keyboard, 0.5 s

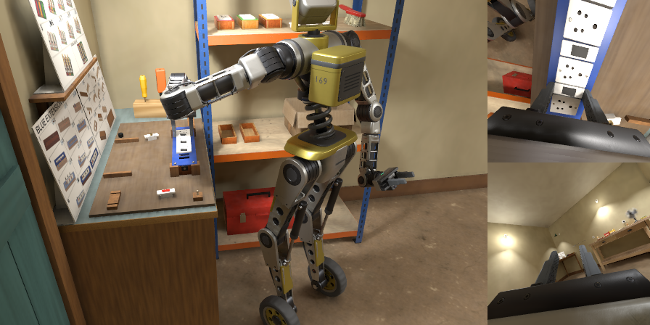R 610 724 1231, 43 -49 -76, -78 22 -59, 40. L -243 598 1373, 0 100 2, -99 0 -15, 54. Base. Camera 1504, 0 47 88, 100 1 0

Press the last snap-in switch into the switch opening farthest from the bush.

L> r2 z11
